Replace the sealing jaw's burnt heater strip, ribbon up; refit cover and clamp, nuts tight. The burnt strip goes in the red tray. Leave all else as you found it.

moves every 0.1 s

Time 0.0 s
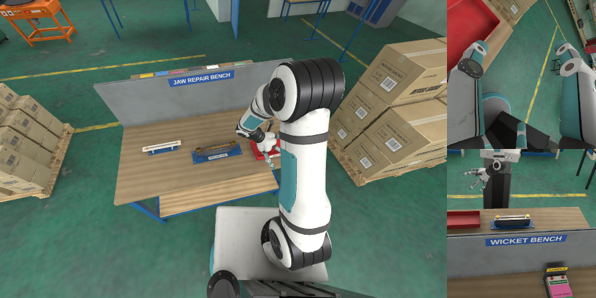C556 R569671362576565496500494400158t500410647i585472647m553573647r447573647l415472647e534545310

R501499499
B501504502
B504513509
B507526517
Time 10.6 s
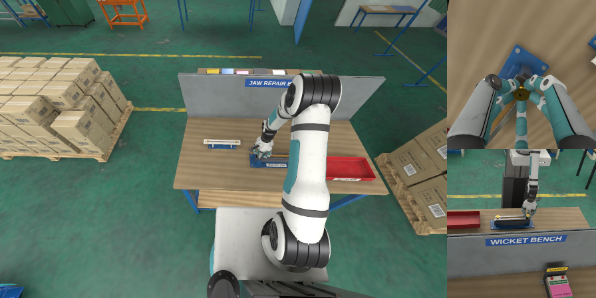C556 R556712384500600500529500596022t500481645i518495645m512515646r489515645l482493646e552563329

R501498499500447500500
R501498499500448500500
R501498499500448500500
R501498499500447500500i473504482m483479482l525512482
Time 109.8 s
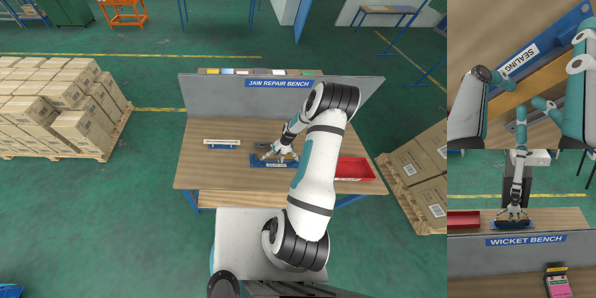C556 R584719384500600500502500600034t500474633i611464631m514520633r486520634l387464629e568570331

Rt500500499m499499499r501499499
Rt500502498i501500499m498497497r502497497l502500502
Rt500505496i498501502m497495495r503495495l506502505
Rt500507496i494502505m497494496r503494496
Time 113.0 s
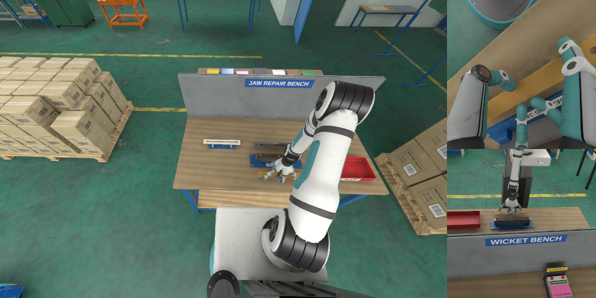C556 R584729356500600500502500600032t500473633i589470645m513519633r487519633l410470645e573568328

R500513499m502493498r498493497
R500506499
hold
hold
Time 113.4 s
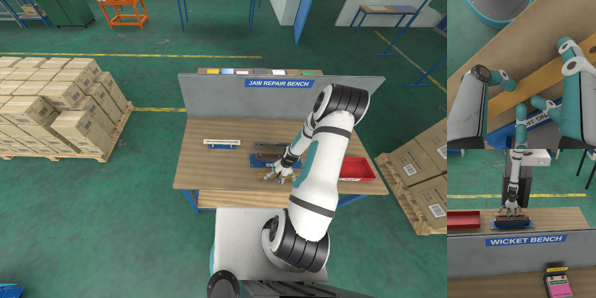C556 R584732356500600500502500600033t500473633i589470645m514519634r486519633l410470645e573571330

hold
R500501499t500507496m501495497r499494498
R500503499t500506496m500496497r500495498
R500503500t500505496i500501500r500496498
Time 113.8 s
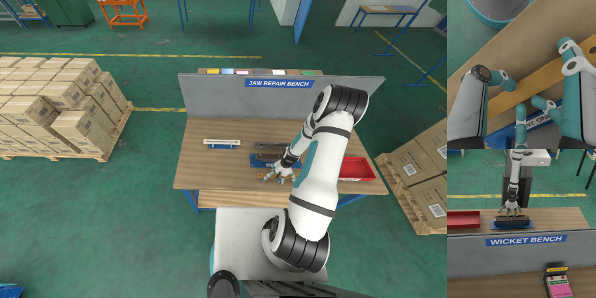C556 R584733356500600500502500600034t500473633i590470645m515519633r486519633l410470645e574572330

R500503500t500505497i502500500m500497498r500497499l498500499
R500504499t500504497i503500499l497500498
R500505499i504500498l495499498
R500505499i505500498l495499497
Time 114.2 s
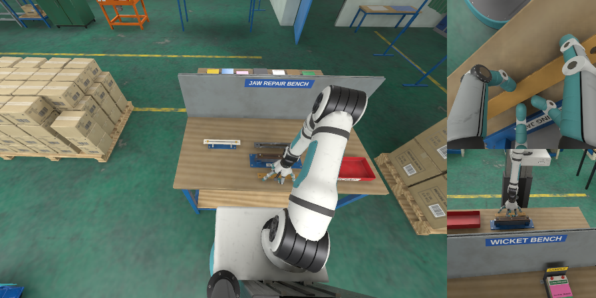C556 R584734357500600499502501600034t500473633i593469643m515519633r486519633l406469642e574573331

Rt500504498i505499497m500498499r500498499l495499498
R500503498i504500498l497500498
Rl497500498
R500499499500500500500i502500499l498500499
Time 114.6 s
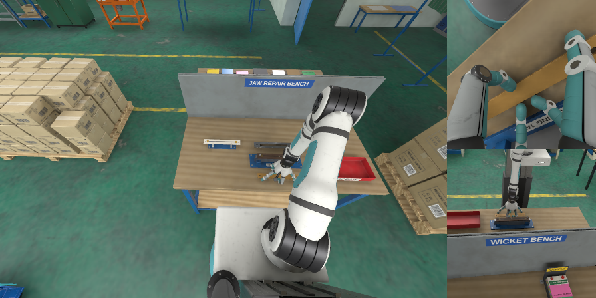C556 R584734357500600499502501600034t500473633i599468640m515519633r486519633l401468640e574573331

hold
hold
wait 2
Rt500502498m500499499r500498499
Rt500501500m500499500r500499500
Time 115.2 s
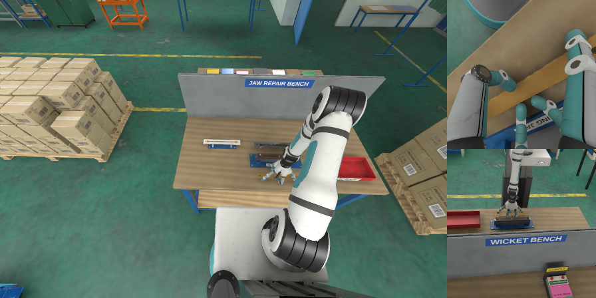C556 R584734357500600499502501600034t500473633i600468639m515519633r486519633l400468639e574573331

Rt500499500m500501500r500501500
Rm501501500r499501500
Rt500498500
Rt500498500m501502500r499502500
Rt500496500m503503500r497504500
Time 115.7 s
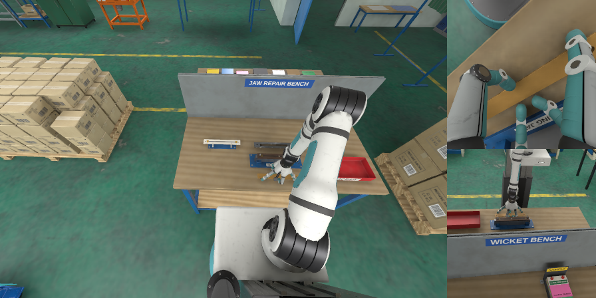C556 R584734357500600499502501600037t500471633i600468639m515520633r485520633l400468639e574573331

Rt500493503i505498497m505507501r495507501l495498496
Rt500496501i510496492l491497493
Rt500498501i510497492m502504501l490497492
Ri504499496l492497494
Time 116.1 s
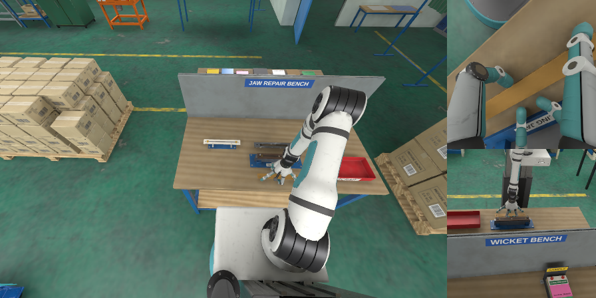C556 R584734357500600499502501600050t500466634i607465635m520526634r480527634l393465634e574573331

Ri506498495l495498496
R500498499
R500493498501500500500l499500499
R500485498
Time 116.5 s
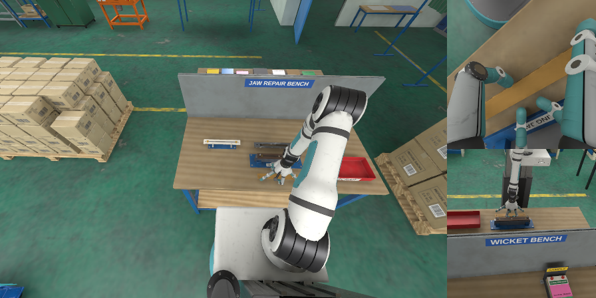C556 R584733357500600500502500600051t500466634i610464632m520527634r480527634l388463630e574572330

R500474499i503499497
R500465502l497499497
R501457506
R501453511
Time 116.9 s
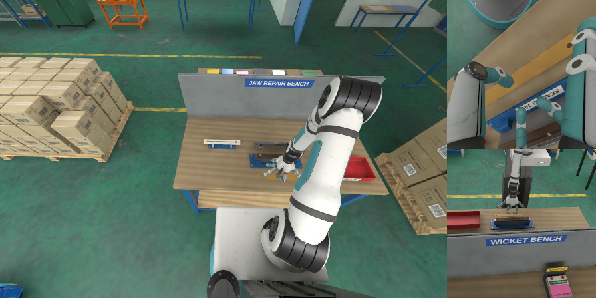C556 R584719358500600500502500600051t500466634i611464631m520527634r480527634l389464631e571561324

R501454520l498499498
R501459529
R501468537
R502478540
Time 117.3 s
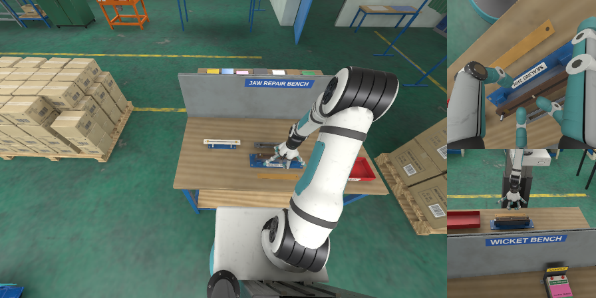C556 R584702370500600500502500600051t500466634i611464631m520527634r480527634l387463629e566553318

R502487537
R501493530
R501497520
R500499512
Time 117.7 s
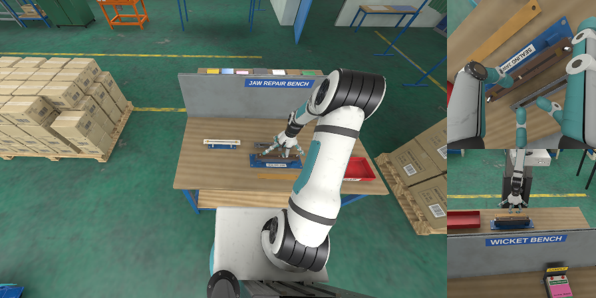C556 R584699383500600500502500600051t500466634i611464631m520527634r480527634l387463629e565557321

hold
hold
R501499499
R501499499
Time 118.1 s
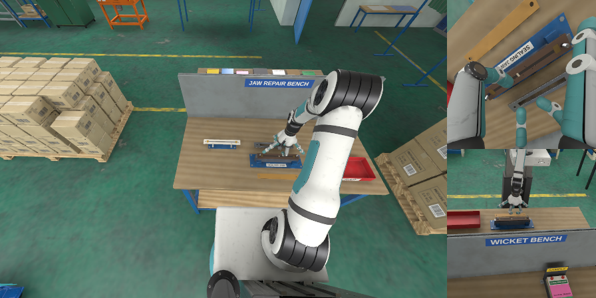C556 R584698384500600500502500600051t500466634i611464631m520527634r480527634l387463629e565557322

hold
hold
hold
R501500499
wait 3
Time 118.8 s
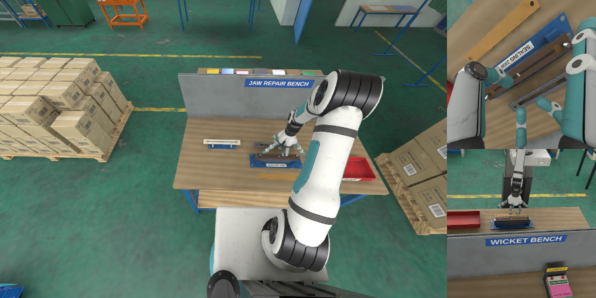C556 R584699384500600500502500600051t500466634i611464631m520527634r480527634l387463629e566557322

R500506499
R500515499
R500525499
R500531500
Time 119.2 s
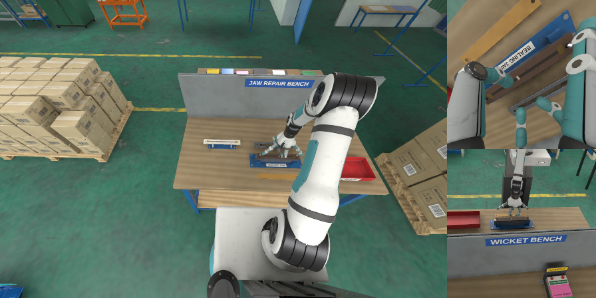C556 R584705385500600500502500600051t500466634i611464631m520527634r480527634l387463629e566561325

R500531499
R500526499
R500520498
R500516498
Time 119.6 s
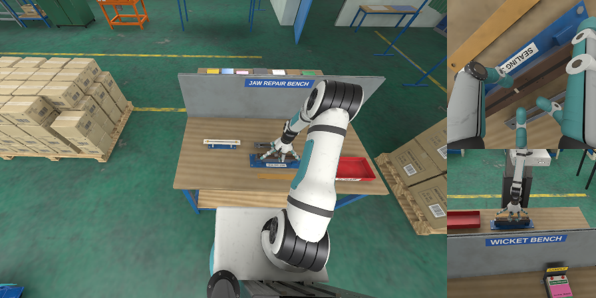C556 R584717384500600500502500600051t500466634i611464631m520527634r480527634l387463629e568569330

R500513499
R500511500
R500506499
hold
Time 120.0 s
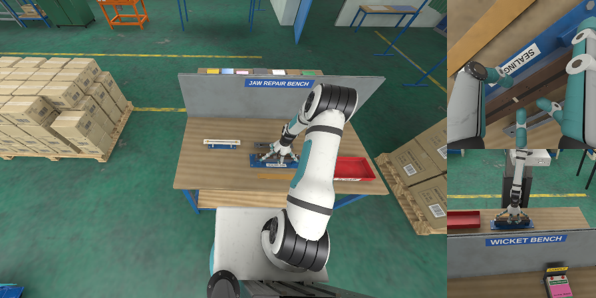C556 R584722384500600500502500600051t500466634i611464631m520527634r480527634l387463629e568572332

hold
hold
hold
Rt500504498m498497498r502497498
Rt500505498m497496498r503496498
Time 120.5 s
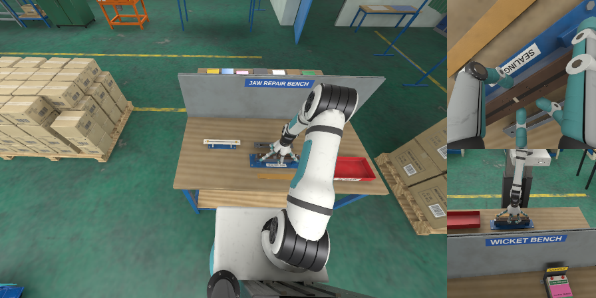C556 R584721384500600500502500600048t500468634i611464631m519526633r481526634l387463629e569572332

hold
Rm497496500r503497500
Rt500497501m497496500r503496500
Rm497496500r503496500
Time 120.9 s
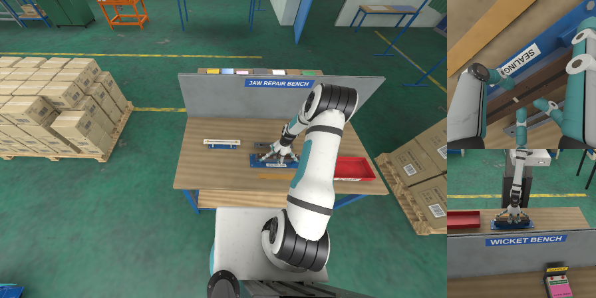C556 R584721384500600500502500600040t500469633i611464631m516521633r484522633l387463629e569572332

Rm500501500r503495500
Rr503496500
Rt500502499m499498499r501499499l501500500
Rt500504497i500501500m497495498r502498497l502501502
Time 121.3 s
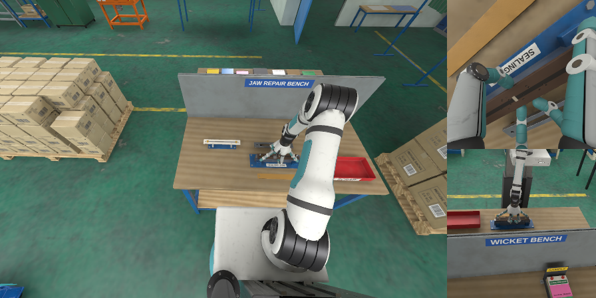C556 R584721384500600500502500600039t500468634i611464631m515521633r486520633l388463630e568572332

Rt500507496i496501503m496494497r503496496l505502505
Ri494502505r503495496l506502505
Ri494502505m497496497l507502506
Ri496501503l506502505
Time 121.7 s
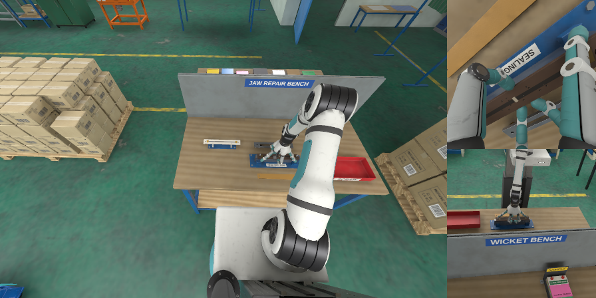C556 R584721384500600500502500600036t500470632i603466638m513520632r487520632l397466637e569572332

Ri497501502l504501503
Rl503501502
Ri498501502m498495498r502495498
R500496499i496502503
R500491499i497502502l503501502
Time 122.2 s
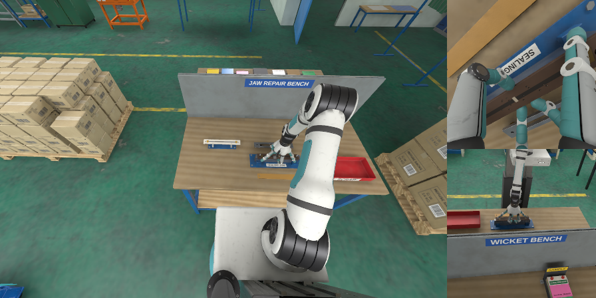C556 R584721384500600500502500600036t500470632i601466639m513520632r487520632l400467639e568572332

R500487499i499501501l503502502
R500485499
R500484499
R500484499m497495497l503502502
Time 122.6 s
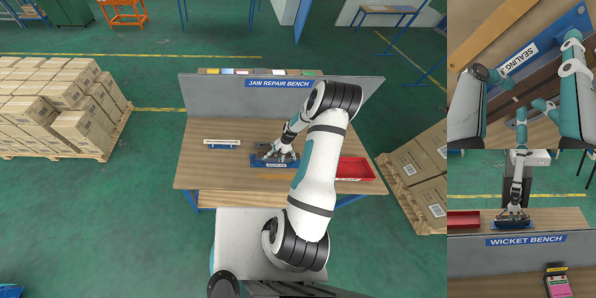C556 R584715384500600500502500600036t500470632i599466640m513520632r487520633l402467641e568568330

R502483499
R506480499
R516479498501501500500l504502502
R529480497502501500500
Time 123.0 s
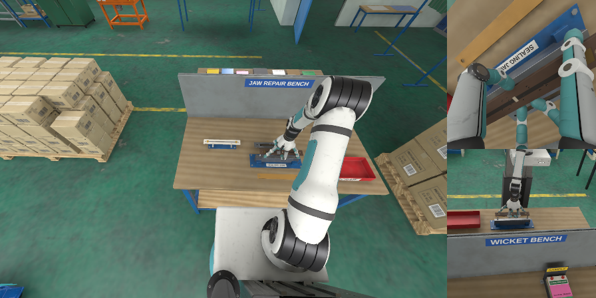C556 R587708384500600501502499600036t500470632i599466640m513520632r487520633l403468641e568563326

R542486495503501500500
R550493495504502500500m497495496r501495497l505503503
R553498495504502500500
R553499495504502499500
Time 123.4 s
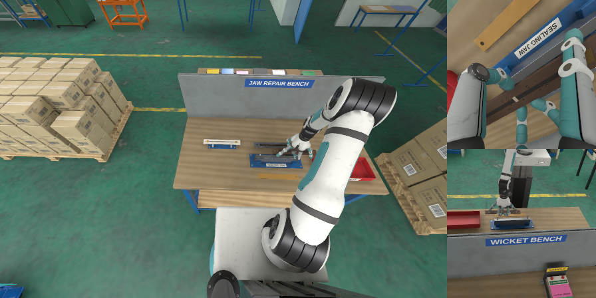C556 R607704383500600506505494600035t500470632i599466640m513519632r487520632l406468643e578563322

R552499495504502499500
R552499495504502499500
R552499494504502499500
R553498495505502499500
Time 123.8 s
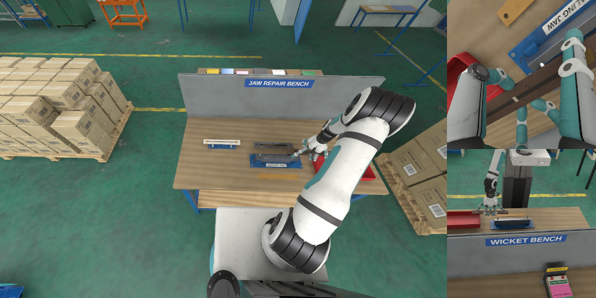C556 R629704382501599511507489599035t500470632i599466640m513519632r487520632l407468643e589567318

R552499495504502499500
R552499495504502499500
R551499495504502499500
R551498495504501499500
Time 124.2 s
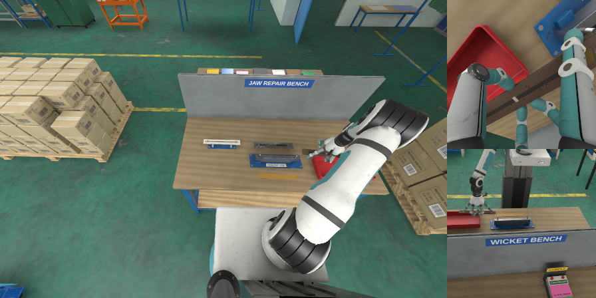C556 R652705381502598517510483598035t500470632i599466640m513519631r487520632l407468643e599573315

R545498495504501499500
R538499496503502499500
R528499497503501500500
R518499497502501500500
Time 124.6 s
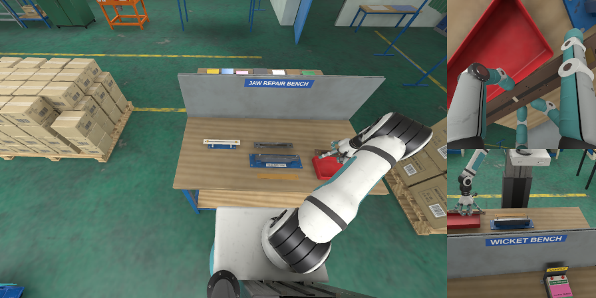C556 R668705380502598522512478597035t500470632i599466640m513519631r487520632l407468643e607581312

R509498498
R502498499
hold
R499498499
hold
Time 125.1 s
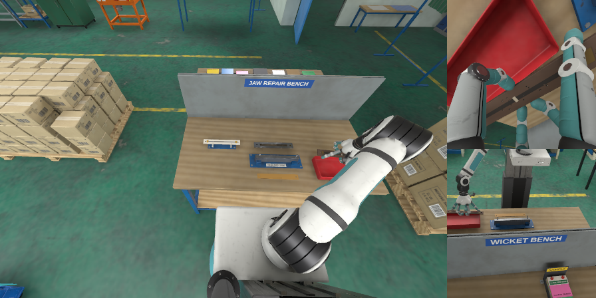C556 R671705379502597522512477597035t500470632i599466640m513519631r487520632l407468643e608582312

hold
hold
R498497500m498495497r500494497
hold
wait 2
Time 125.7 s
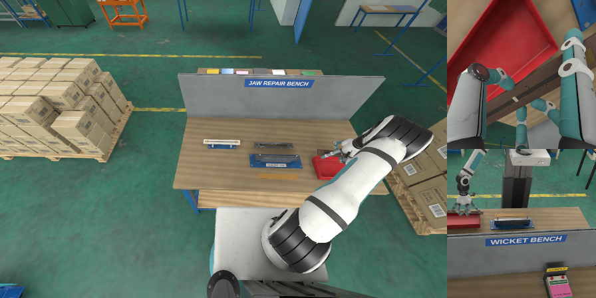C556 R671704380502597523512477597035t500470632i599466640m513519631r486519632l407468643e608582312

R504500496502499500500
R511501493505498499500
R521504490508496499500
R526508488509496499500
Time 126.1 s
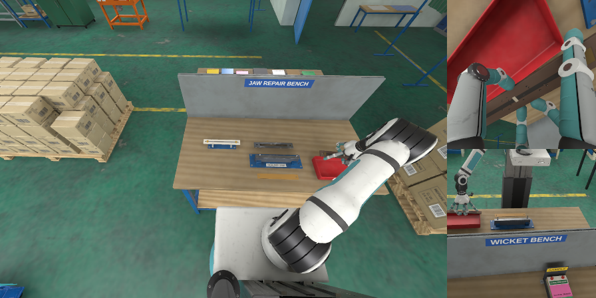C556 R676705378502596529509471595035t500470632i599466640m513519631r486519632l407468643e611584309

R523518489508496499500
R515525492506497499500
R507528495
R501525498502500499500
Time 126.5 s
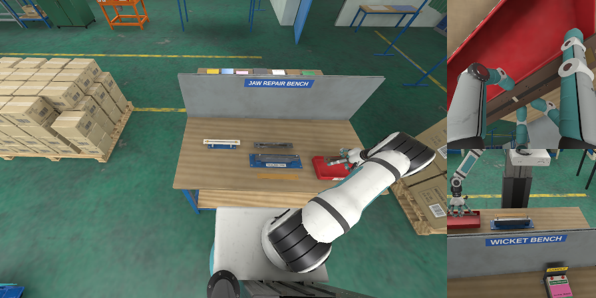C556 R683715375501593537505463593035t500470632i599466640m513519631r486519632l407468643e616593307

R499520499
R499515498
R499513499500500500500
R499513499
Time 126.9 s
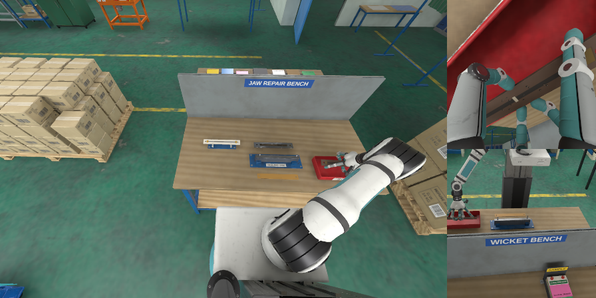C556 R683723375502593538505462593035t500470632i599466640m513519631r486519632l407468643e618599308

R499512499
R499509499
R499504499
hold
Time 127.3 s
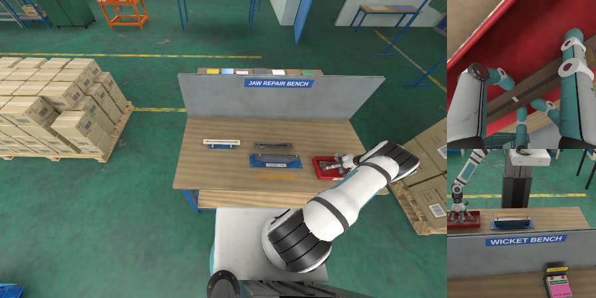C556 R683728375501593538505462593035t500470632i599466640m513519631r486519632l407468643e618603308

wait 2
Rt500502499i501501500m499497499r500497499l502501501
Rt500499500i501500500m500499500r500499500l500500501
Rt500500501m500501500r500501500l500501500
Rt500499501m501501499l500501500
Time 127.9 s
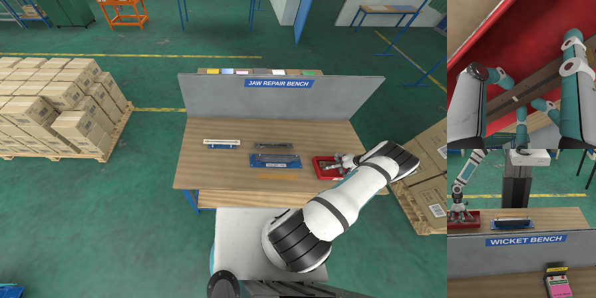C556 R683728375502593538505462593037t500468633i599466640m513520632r486520633l405467643e618603308

Rt500499502r499501500l499501500
Rt500499502i502500499m501501499l500501500
Rt500497504i500501500m503503500r497503499l500501500
Rt500498503i506499496m505506503r495506501l494499496
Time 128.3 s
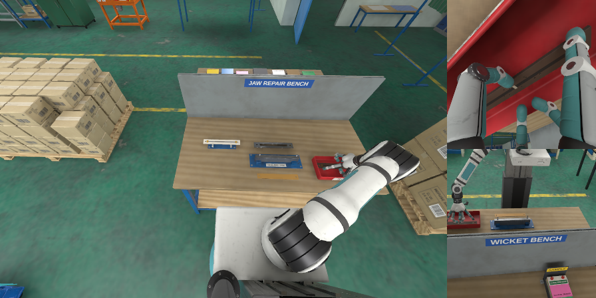C556 R683728375502593538505462593041t500467636i600466639m515522631r485521632l406468643e618603308

Rt500499500i508498493r495506502l486496490
Rt500500498i509498493m503504503l485496489
R499499499i504499496m502502501
Rt500501499i504499497l493498494
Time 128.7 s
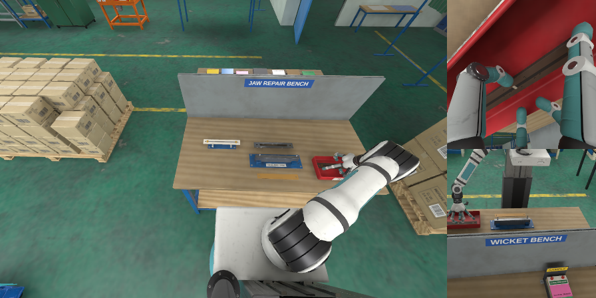C556 R683728375502593538505462593051t500466636i607465635m519527634r480527634l392464633e618603308

R499495499t500501499i504499497
R499487499
R499477499i504499496
R499470499i504499496l499500499
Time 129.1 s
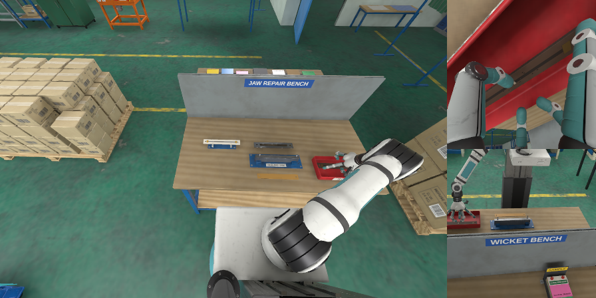C556 R683723375502593538505462593051t500467635i610464632m520527634r480527634l388463630e618599307

R495464500
R488463502
R476466505499500500500
R461472508498500499500
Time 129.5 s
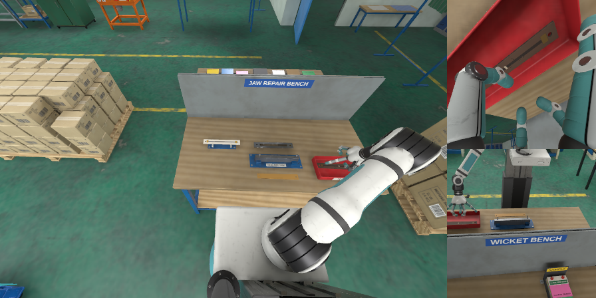C556 R678709376502593537505463593051t500467635i613463629m520527634r480527634l388463629e613585307

R450479511
R445486513499500499500
R444491513499501499500
R444493513498501499500
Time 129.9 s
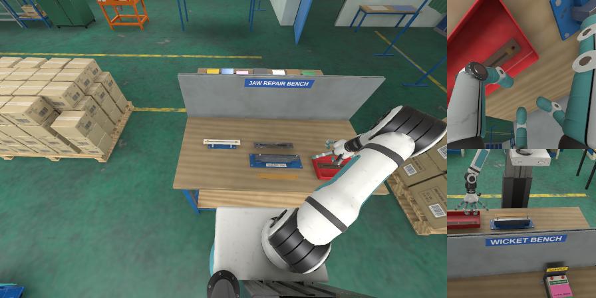C556 R657703381504593536505464593051t500467635i613463629m520527634r480527634l388463629e602571310

R444495512
R444495512499500500500
R444495512498500499500
R444495513
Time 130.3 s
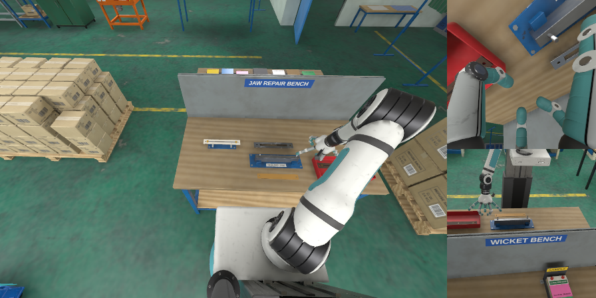C556 R633701386506594533505467594051t500467635i613463629m520527634r480527634l388463629e590563314

R443496513499500500500
R444496512498500500500
R444496513498500499500
R445497513498500500500
